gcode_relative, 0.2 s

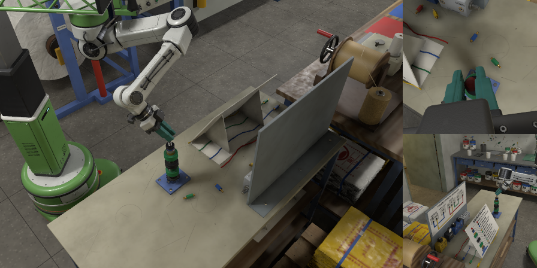R 654 -274 281, 64 -4 -76, -6 -100 0, 18. Base. Camera 853 -1180 1231, -6 70 -72, 100 9 0

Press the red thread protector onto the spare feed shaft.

G91 G1 X-1.6 Y-1.0 Z-0.3 A0.0 B0.0 C0.0 S0.0
